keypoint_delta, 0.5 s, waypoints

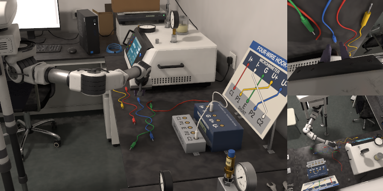R -28 745 1612, -9 83 55, -99 0 -17, 27. Camera 804, 0 42 91, 100 1 0

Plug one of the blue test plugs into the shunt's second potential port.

R497545525502500501502500501
